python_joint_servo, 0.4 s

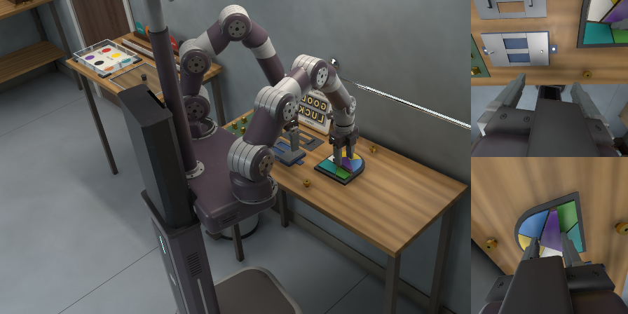R joints -19 49 20 78 -1 34 105, 495 -38 49, 0 -1 -100, -100 -9 0, 45. L joints -20 12 33 114 0 21 21, 340 86 125, 0 0 -100, 0 -100 0, 94. Torso joints 684. Base. Camera -429 -1226 1226, 32 73 -60, 87 -48 -13
right.servo_j([-0.338, 0.849, 0.346, 1.354, -0.012, 0.595, 1.833])
right.gripper.move(0.045)
left.servo_j([-0.356, 0.204, 0.582, 1.995, -0.007, 0.362, 0.365])
left.gripper.move(0.094)
torso.move(0.684)
base.move(0.000, 0.000, 0.000)

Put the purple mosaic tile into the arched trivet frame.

right.servo_j([-0.338, 0.858, 0.347, 1.349, -0.011, 0.590, 1.829])
right.gripper.move(0.035)
